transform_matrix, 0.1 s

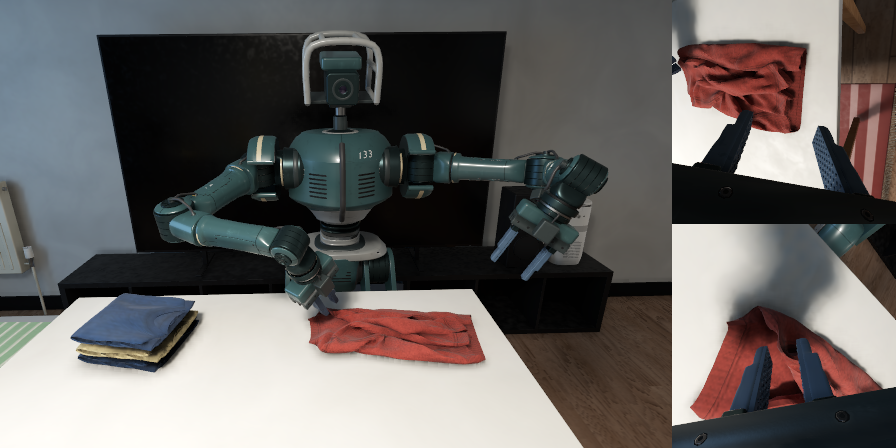R 386 -45 899, -40 33 -85, -59 61 52, 25. L 459 322 1021, -10 -46 -88, 31 83 -47, 58. Base. Camera 1195 -48 1373, -94 3 -33, 3 100 -1
right matrix: -0.697 -0.593 -0.404 0.386 -0.716 0.613 0.335 -0.045 0.049 0.522 -0.851 0.899; gripper: 0.025
left matrix: -0.945 0.310 -0.103 0.459 0.322 0.825 -0.464 0.322 -0.059 -0.472 -0.880 1.021; gripper: 0.058
base: 0.000 0.000 0.000

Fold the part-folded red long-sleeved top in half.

right matrix: -0.642 -0.660 -0.390 0.386 -0.766 0.564 0.307 -0.047 0.017 0.496 -0.868 0.908; gripper: 0.027
left matrix: -0.949 0.296 -0.111 0.462 0.314 0.841 -0.441 0.311 -0.037 -0.453 -0.891 1.021
